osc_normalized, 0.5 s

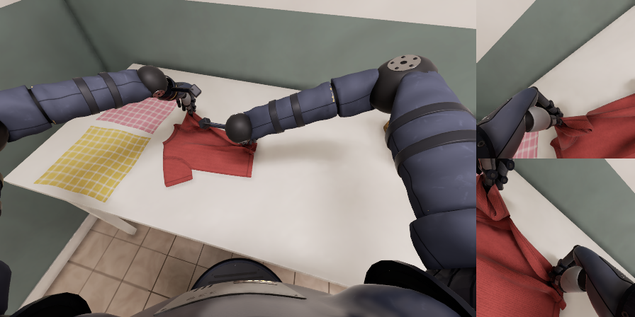R 562 -61 34, 6 -2 -100, 95 -31 7, 0, tips 13 45 124, 21 50 126, 4 48 125, -13 47 122, -28 49 109. L 667 115 100, 8 -3 -100, -95 31 -9, 0, tips 14 -42 126, 22 -53 126, 4 -51 125, -13 -47 121, -27 -49 109. Base. Head -5 55. Camera 122 -6 558, 57 -5 -82, -9 -100 0

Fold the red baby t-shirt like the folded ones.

[0.019, -0.014, 0.117, 0.015, 0.014, 0.001, 1.00, 0.000, 0.000, 0.000, 0.000, 0.000, 0.000, 0.000, 0.000, 0.000, 0.000, 0.000, 0.000, 0.000, 0.000, 0.000, 0.000, 0.000, 0.000, 0.000, 0.000, 0.000, 1.00, 0.000, 0.000, 0.000, 0.000, 0.000, 0.000, 0.000, 0.000, 0.000, 0.000, 0.000, 0.000, 0.000, 0.000, 0.000, 0.000, 0.000, 0.000, 0.000, 0.000]
